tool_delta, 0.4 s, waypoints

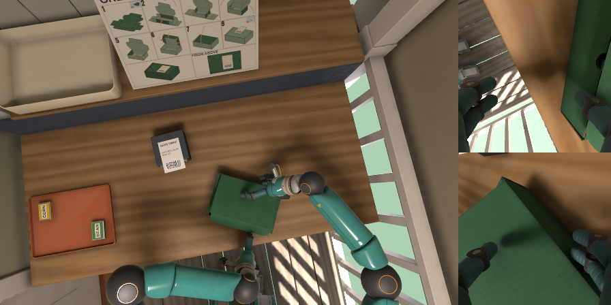R 101 996 22, -62 79 -3, 68 55 47, 89, tips 0 -54 146, 12 53 147, -12 51 146. L 66 1023 -192, 6 97 24, 25 -25 94, 92, tips 0 57 145, 12 -53 146, -12 -53 146. Base. Camera 1089, 1 99 14, 100 -1 0

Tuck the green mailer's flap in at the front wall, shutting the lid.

R506499494503506510496t500500500i500500500m500492501 L503528485510500500502t500502500i500500500m500500500 B500500500
